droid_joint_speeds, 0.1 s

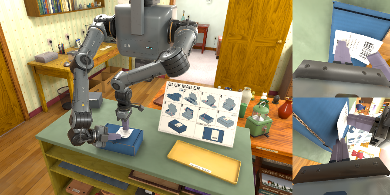R joints 70 -5 -134 33 -46 86 73, 418 16 94, -74 54 -40, -50 -3 87, 0. L joints 83 9 -118 105 -63 -12 98, 328 18 88, -3 0 -100, 100 6 -3, 0. Torso joints 753. Base. Camera 1139 438 763, -82 -31 -47, -35 94 1

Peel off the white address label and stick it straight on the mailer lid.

[0.00, 0.01, 0.00, 0.01, -0.01, -0.01, -0.01, 0.81, -0.07, -0.02, -0.04, -0.07, 0.05, -0.05, -0.05, 1.00, 0.000, 0.000, 0.000, 0.00]
